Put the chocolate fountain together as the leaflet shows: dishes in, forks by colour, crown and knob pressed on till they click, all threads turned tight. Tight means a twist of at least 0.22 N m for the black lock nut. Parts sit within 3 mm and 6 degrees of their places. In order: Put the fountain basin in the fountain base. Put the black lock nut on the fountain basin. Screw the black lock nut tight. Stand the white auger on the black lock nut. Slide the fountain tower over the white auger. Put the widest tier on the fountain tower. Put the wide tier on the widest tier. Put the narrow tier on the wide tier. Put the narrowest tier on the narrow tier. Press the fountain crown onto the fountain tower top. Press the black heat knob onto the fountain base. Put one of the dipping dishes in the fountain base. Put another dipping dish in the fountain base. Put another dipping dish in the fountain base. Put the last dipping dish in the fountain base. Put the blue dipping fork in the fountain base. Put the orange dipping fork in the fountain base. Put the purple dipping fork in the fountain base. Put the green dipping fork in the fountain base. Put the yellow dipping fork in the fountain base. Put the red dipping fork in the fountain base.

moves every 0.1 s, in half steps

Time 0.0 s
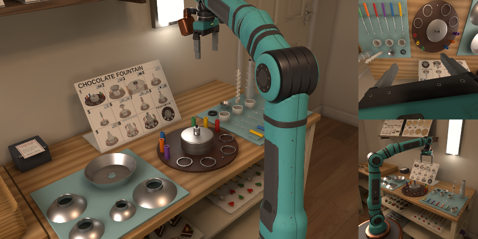C528 R523595558500600500440500420110

R500498497
R492498491
R479500479499502502500
R457514461496502505500
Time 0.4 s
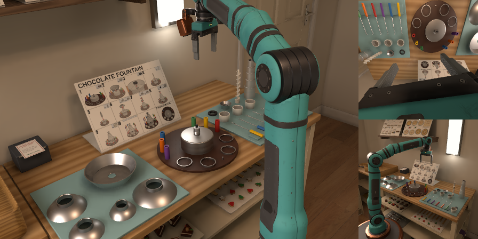C528 R520595556499600499439499421110

R436534442492504506460
R423554430491506508460
R415564427488508511460
R415570424487508512460
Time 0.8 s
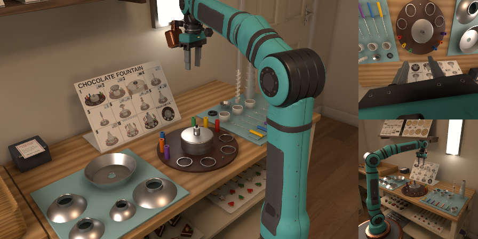C528 R507605545494600493437491423039

R414572425485510514478
R412574424485510514500
R412574424484510515500
R415576424484510515500
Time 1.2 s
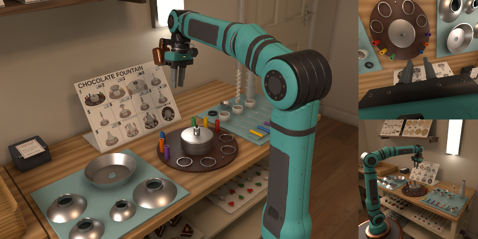C528 R491619532486598485433479428027

R415578427484510515500
R415578427484512515500
R414578428486512517500
R416578430486510517500
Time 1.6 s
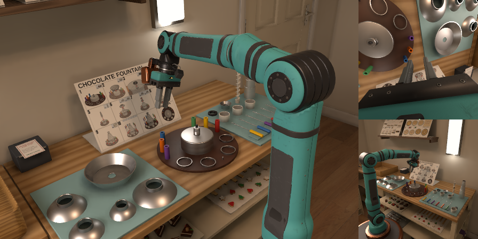C528 R477632520478595478431468435027

R417580431486510517500
R419582432486510517500
R423586433488510516500
R427586437490508515500
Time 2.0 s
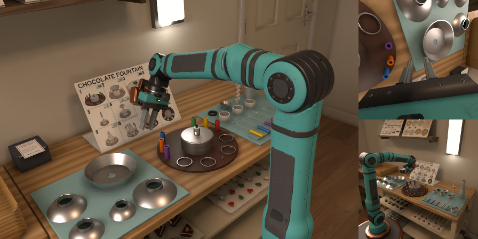C528 R461649507466590471431456442027

R435586444491508513500
R449578458494506510500
R467564471495504509500
R482540484
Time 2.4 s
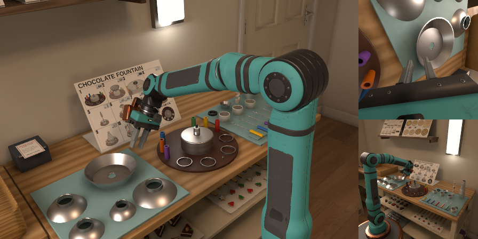C528 R452663500460586469432449446027

R494518492497502503500
hold
hold
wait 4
R503496497
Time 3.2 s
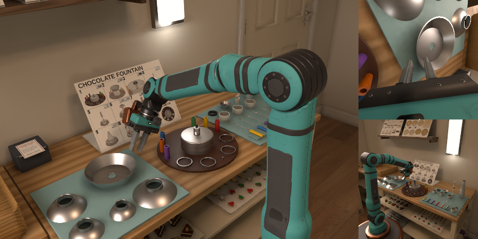C528 R451664499459586468432448447027

hold
hold
hold
R500500500
R494512495
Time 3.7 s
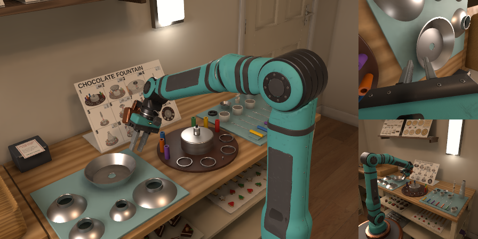C528 R452664499459586468432448447027

R488526490
R482540484
R479546482
R479542482
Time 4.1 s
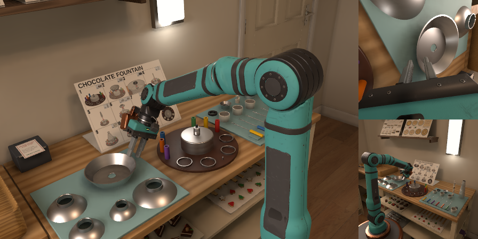C528 R449670497459586468432448447027

R483534486
R491520492
R497508495
hold
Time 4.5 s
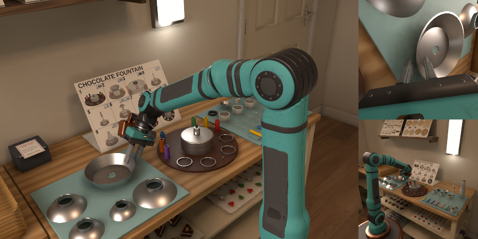C528 R446675496459586468432448447027

R500498497
R501498498500500500473
hold
R501498498
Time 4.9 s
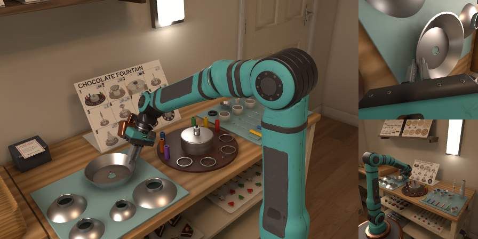C528 R446676495459586468432448447004

hold
hold
hold
R501480498
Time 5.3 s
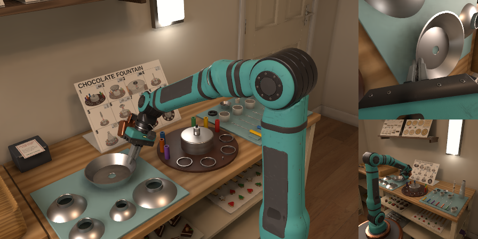C528 R446676495460586468432449448004

R504460501502498501500
R518444513502492501500
R536438529500484503500
R560440550499474502500
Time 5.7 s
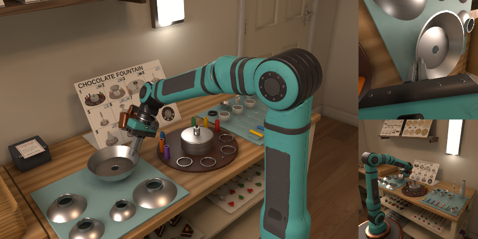C528 R450667498462586466436449443004

R577440564499466502500
R587444570497460500500
R587450570497456500500
R586454569498456499500
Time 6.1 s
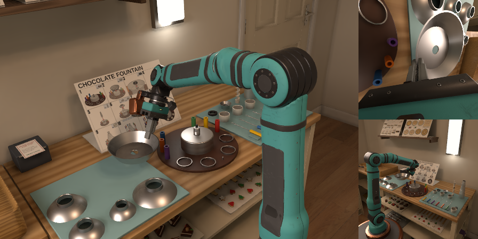C528 R465657511471586457453449429004

R584458568500456500500
R583460566500456500500
R583460566500454500500
R583464566498454499500
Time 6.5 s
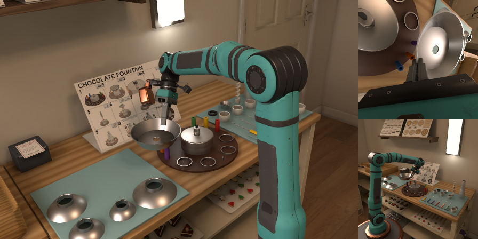C528 R480650523484586452474449418004

R586466569498456499500
R590468573498456499500
R592470577498456499500
R592478577498460499500
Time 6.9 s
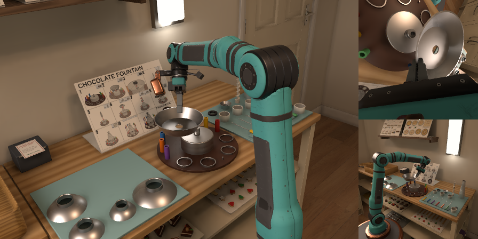C528 R496645537499586449498449414004

R586490572498466499500
R566506555498474499500
R544520535498482499500
R521518516498490499500
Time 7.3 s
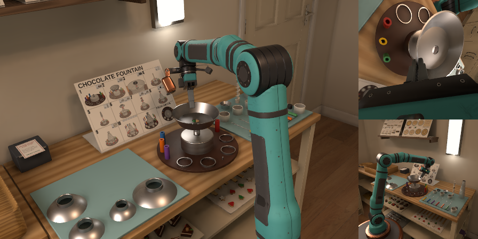C528 R507647546507586450511449415004

hold
hold
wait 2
R498508496497500497500
R495518496
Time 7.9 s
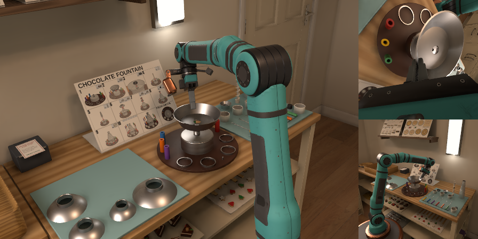C528 R507648547508586450511449415004

R495528496498500496500
R500530497
R501532496498500499500
R501536496
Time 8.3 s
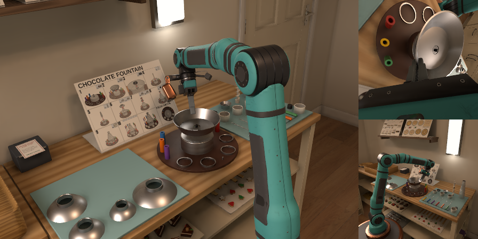C528 R507654546509586449510448415004

R500538497
R500534497
R501522498
hold
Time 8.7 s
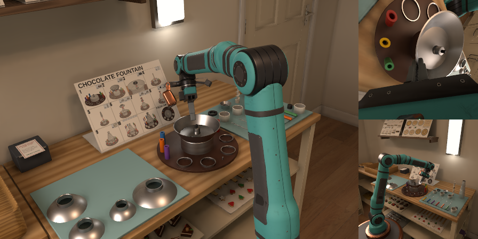C528 R507661546509586449511448415004

hold
R500496497
hold
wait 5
R500496494500500500515
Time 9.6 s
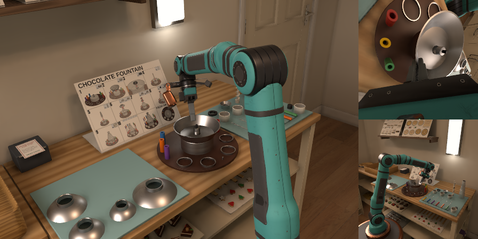C528 R507662546509586449511448415004

hold
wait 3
R501498498
hold
hold
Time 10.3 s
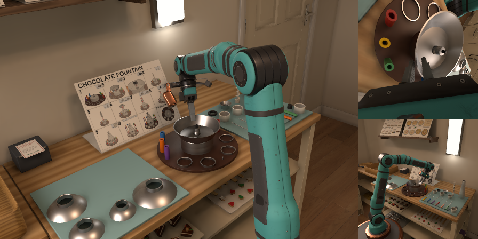C528 R507662546509585449511448415019

R498480509
R497460519
R501442533504496501500
R509440542509490502500
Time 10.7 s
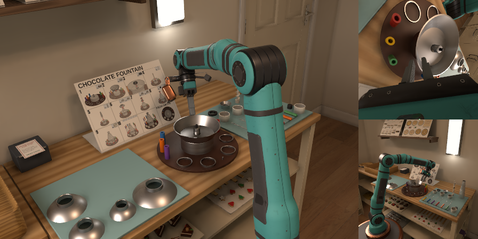C528 R507656549509586449511449415019

R526454565517482504500
R543476585523476507540
R555500598528472508540
R558518598531470511540
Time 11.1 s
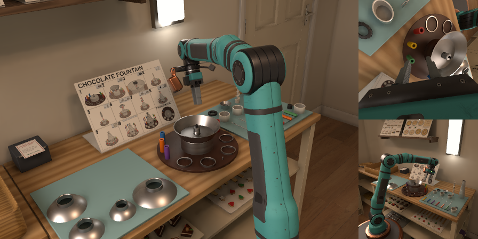C528 R514651566512593464527462411051

R556532594532468512522
R553540591532468512500
R553548591531468513500
R552556590529468515500
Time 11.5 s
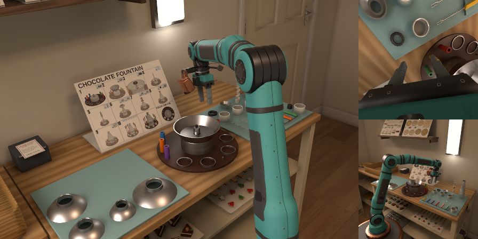C528 R524659583509598484546481413062

R548566582528470516500
R542572571525474517500
R529566549519480511500
R518554529513486509500
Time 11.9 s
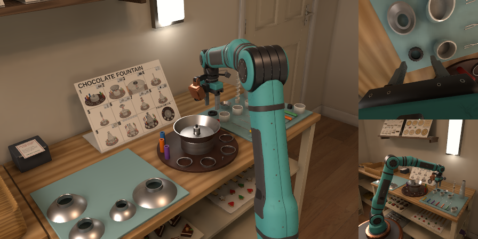C528 R531672595501600497560497420062

R506532511
hold
hold
hold
R500508497
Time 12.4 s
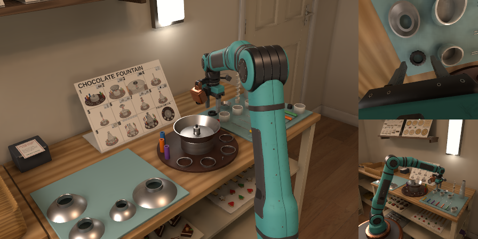C528 R531675596500600500562500421062

R500518497
R501524498
R501520498
R501514498
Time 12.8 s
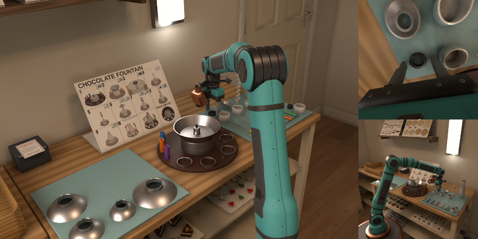C528 R531678596500600500561500421062

R500508497
hold
R500500497
R500498497500500500472
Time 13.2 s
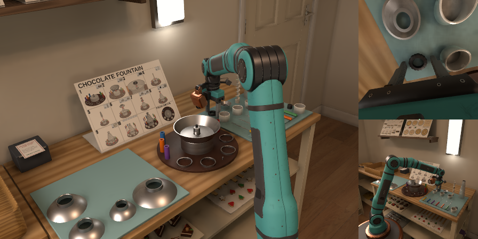C528 R531680596500600500561500421062

hold
hold
hold
R501494498
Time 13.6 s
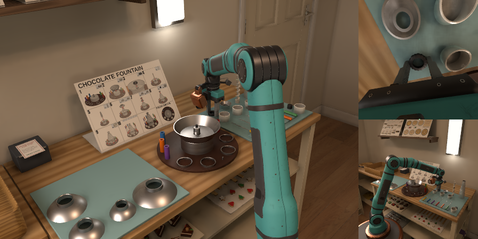C528 R531680596500600500561500421044

R501476498
R500454494501498498500
R493428475501490498500
R485412453500482500500
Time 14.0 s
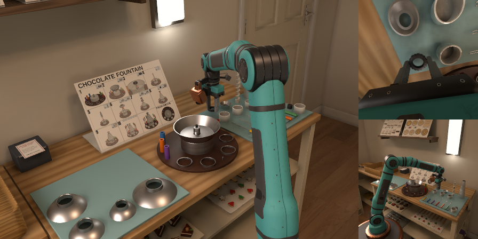C528 R531672594500600500564500423044

R478412425500474500500
R472422407500470500500
R468436393500464500500
R466444389499462502500
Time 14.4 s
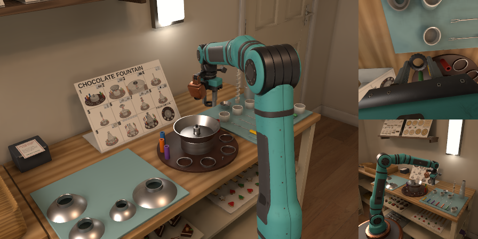C528 R525659578500600501578500438044

R465452385499460502500
R465456382499460502500
R464462379500460500500
R463466378498460499500
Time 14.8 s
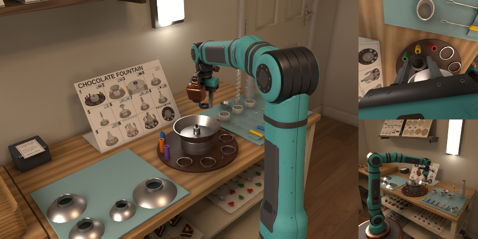C528 R519651557500600501591500459044

R463472378498462499500
R463478378497464500500
R466490383499468502500
R468502393499472502500
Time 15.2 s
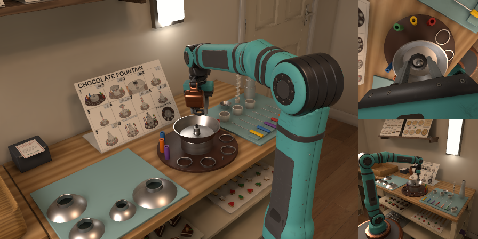C528 R512648535500600500598500480044

R476518421499480502500
R484526452499488502500
R494522479499494502500
hold
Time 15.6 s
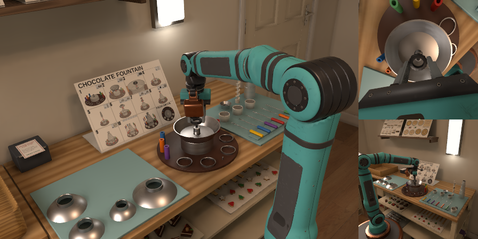C528 R510653527500600500599500488044

hold
hold
R501508498
R501518498
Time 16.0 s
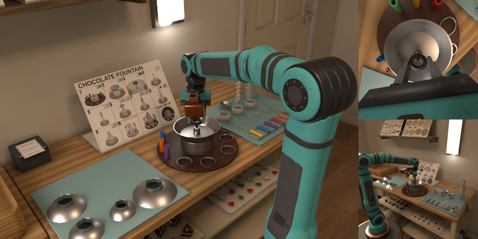C528 R510654527500600500599500488044

R501526498
R500528497
R500528497
R500528497
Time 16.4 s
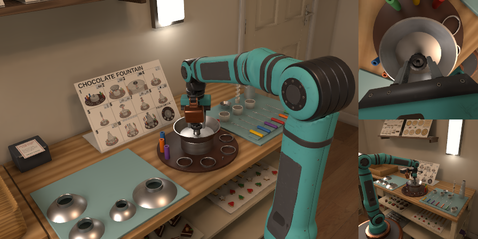C528 R510659527500600500599500488044

R501530498
R501528498
R501518498
hold
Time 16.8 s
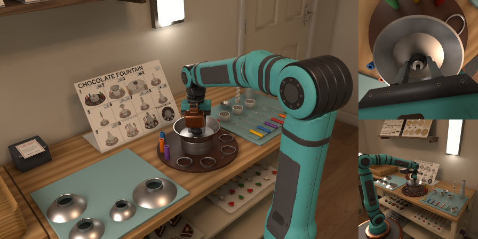C528 R510664527500600500599500488044

hold
R500498497500500500500
hold
R501498498500504500500
R501498498500524500500
R501498498500552500500
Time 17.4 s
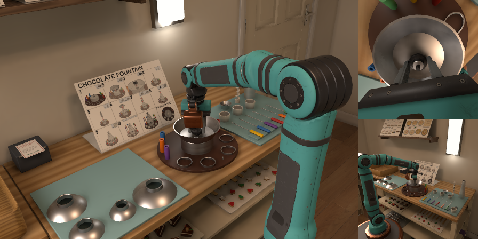C528 R510664527500600499598500479044

R501498498500584500500
R501498498500608500500
R501498498500624500500
R501498498500628500500
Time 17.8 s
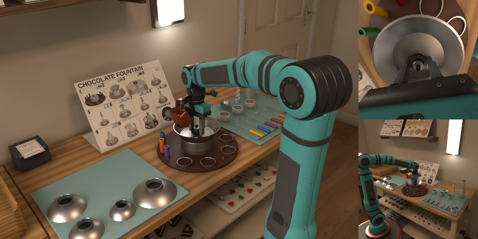C528 R510664527499600500563500423044

R501498498500630500500
R503498497500628500500
R503498497500628500500
R503498497500628500500
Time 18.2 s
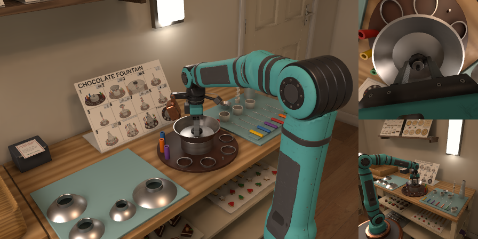C528 R510664527499600500488500401044

R503498497500630500500
R503498497500630500500
R501498496500630500500
R501498496500628500500
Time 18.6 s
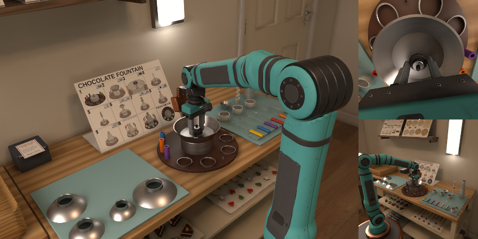C528 R510664528500600501420500440044

R501498496500628500500
R501498496500628500500
R501498496500630500500
R501498496500630500500
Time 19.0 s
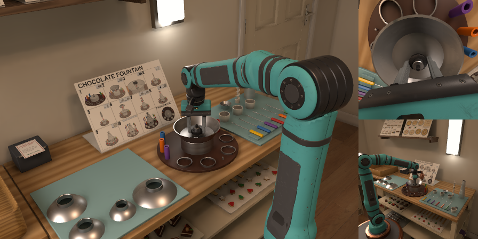C528 R510664528500600501401500517044

R501498496500630500500
R501498496500628500500
R501498496500628500500
R501498496500628500500
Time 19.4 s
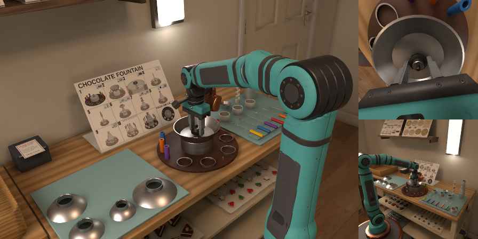C528 R510664528501600501444500583044

R501498496500630500500
R501498496500630500500
R501498496500630500500
R500498497500626500500
